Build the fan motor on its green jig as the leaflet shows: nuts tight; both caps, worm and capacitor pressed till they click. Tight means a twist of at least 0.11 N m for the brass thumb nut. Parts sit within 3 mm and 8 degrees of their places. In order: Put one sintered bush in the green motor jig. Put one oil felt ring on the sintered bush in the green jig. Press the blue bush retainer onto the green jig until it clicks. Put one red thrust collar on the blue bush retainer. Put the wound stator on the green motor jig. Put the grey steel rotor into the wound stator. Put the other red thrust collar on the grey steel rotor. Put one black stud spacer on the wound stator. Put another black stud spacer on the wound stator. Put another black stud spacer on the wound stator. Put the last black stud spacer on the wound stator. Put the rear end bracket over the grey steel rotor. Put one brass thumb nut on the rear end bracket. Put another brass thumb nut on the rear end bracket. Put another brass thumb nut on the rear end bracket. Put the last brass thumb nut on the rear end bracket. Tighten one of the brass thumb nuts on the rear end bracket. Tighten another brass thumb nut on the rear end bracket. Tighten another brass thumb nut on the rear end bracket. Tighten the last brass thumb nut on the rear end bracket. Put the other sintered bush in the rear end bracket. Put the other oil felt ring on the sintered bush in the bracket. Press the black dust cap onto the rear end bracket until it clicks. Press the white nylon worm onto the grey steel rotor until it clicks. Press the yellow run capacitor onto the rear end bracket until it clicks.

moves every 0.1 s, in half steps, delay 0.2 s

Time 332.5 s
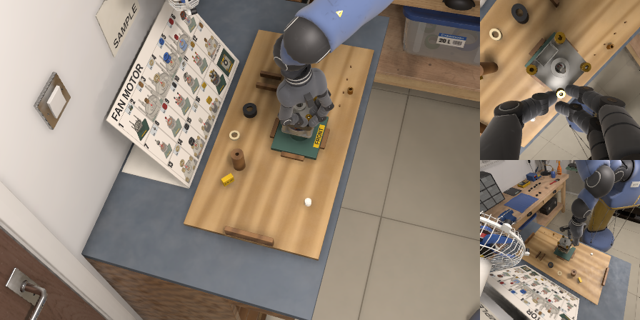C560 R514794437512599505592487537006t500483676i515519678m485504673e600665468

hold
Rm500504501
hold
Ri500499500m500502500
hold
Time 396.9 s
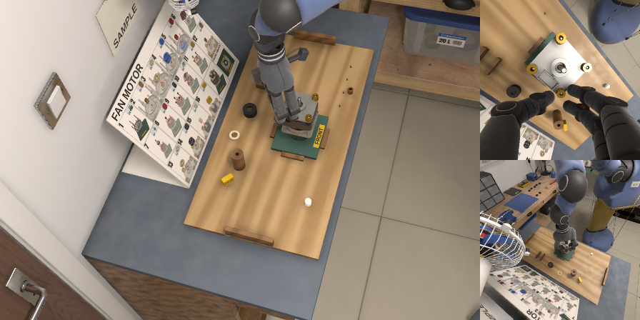C560 R497794444505599487539486409017t500479676i515520678m485518678e598673474

R503494495500460500500m500501500
R503492493500420500500i500499500
R505492491500404500500
R507494491500410500500
R505496495500444502500
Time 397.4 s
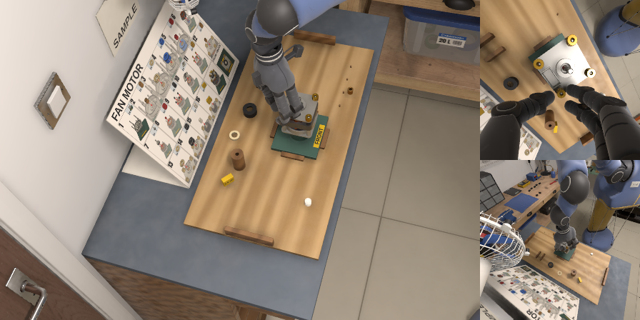C560 R497794443510599490570486430018t500479676i515519678m485519678e594665464

R504498499500478502500t500504500i500495500m500496500
Rt500505500m500495500
Rt500505500i500494500m500495500
Rt500505500i500498500m500495500
Rt500499500i500499499m500495500
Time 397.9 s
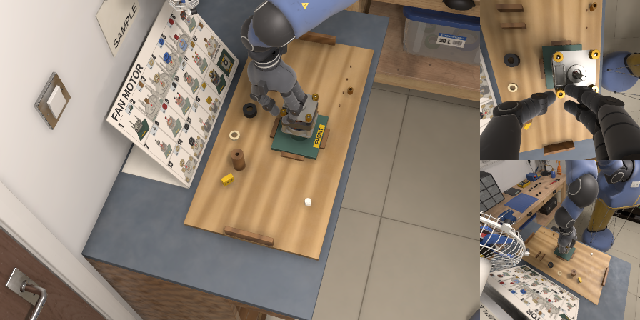C560 R498794443512599494590487458010t500483677i515516678m485516678e592661459

Rt500499500m500495500
Rm500495500
Rt500504499i500497499m500498499
Rt500510496i500492497m500495497
Rt500511496i500491497m500495497
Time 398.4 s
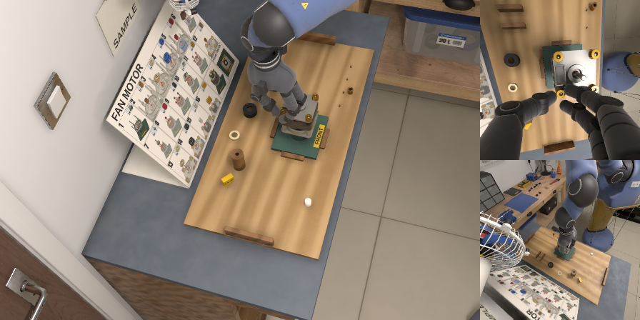C560 R497794443512599494589487457007t500483677i515516678m485509678e592661459

R502496498500504500500t500510496i500491497
R502498500500526500500i500490496m500497499
R502498502500552500500t500510496i500489496
R503498504498564500500t500512495i500487496m500496499
R502498502498566500500t500514494i500486495m500495498
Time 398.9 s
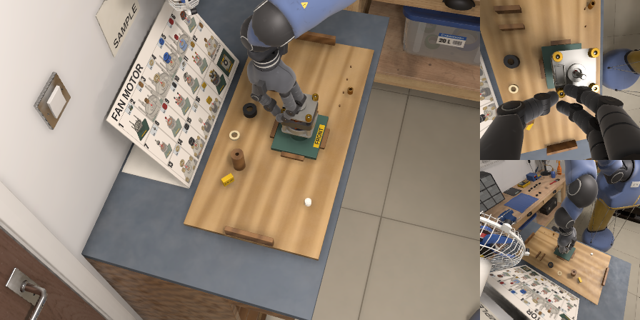C560 R497794443511599493583487446001t500486676i515515678m485504675e593664463

R502498502500564500500t500516492i500483493m500494497e512540547
R502498500502560500500t500517492i500482493m500494497
R501498496500540500500t500519490i500480491m500493496
hold
hold
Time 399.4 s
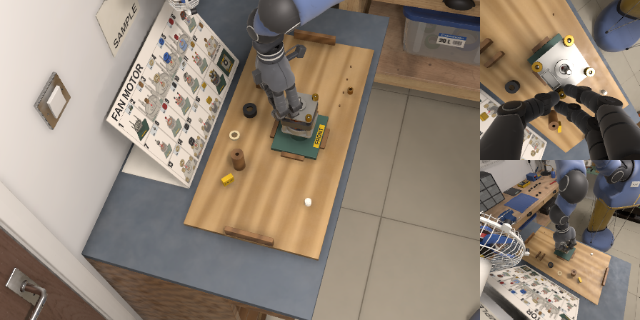C560 R497794444505599488542487410000t500488675i515515678m485500674e598672474

Rt500518491
Rt500514494i500485494m500496498
Rt500505498i500495498m500499499
Rt500499500i500501500m500501500
Rt500498500i500502500m500502500
Rt500497500i500503500m500503500
Rt500497500i500504500m500505501
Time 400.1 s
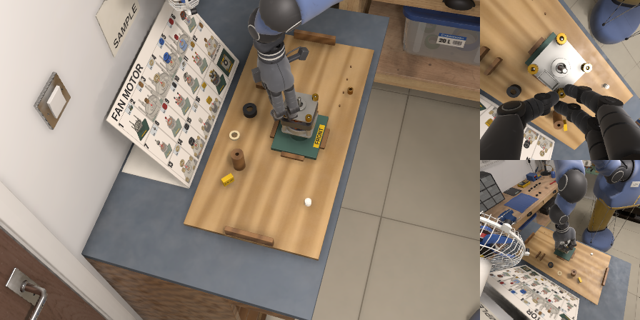C560 R497794444505599487539486409000t500486676i515516678m485501673e598673475

Rt500494500i500505500m500513503
Rt500494500i500505500m500514503
Rt500497501m500512503
Ri500499500m500507502
Ri500497500
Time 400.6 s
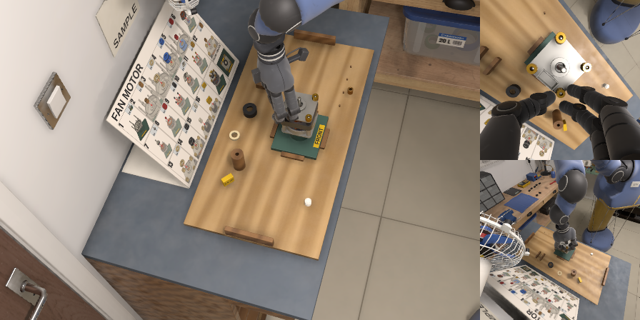C560 R497794444505599487539486409018t500479676i515522678m485515677e598673475

Rm500502501
hold
hold
R502480500
R502462500
R504448497
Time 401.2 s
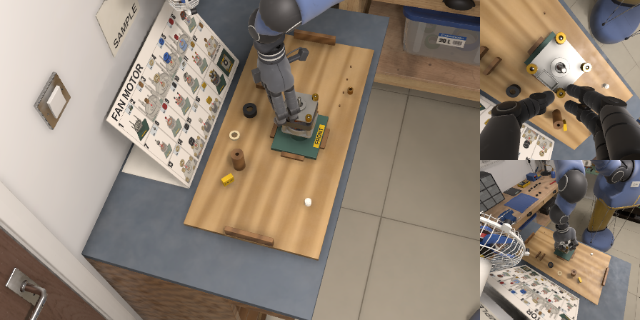C560 R497793444505599487539486409018t500479677i515520678m485519678e599672475

R504448499500494502500t500496500i500504500m500504500
R504462510501458506500t500488500i500512500m500513500
R506478521502420512500t500486500i500514500m500515500
R506490525502400514500m500511500
R508494525504398511500
